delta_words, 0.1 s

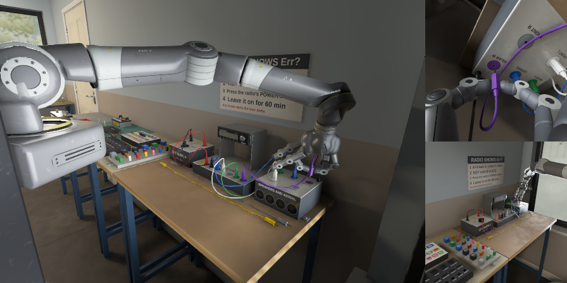R 349 334 746, 3 94 35, -96 -8 27, 6, tips 0 -17 157, 30 127 155, 0 13 160, -30 126 156. Base. Camera 1323, 0 29 96, 100 -1 0

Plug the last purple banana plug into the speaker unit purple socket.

R close 6t500519488i500500500m500469478r500500500 B500500500
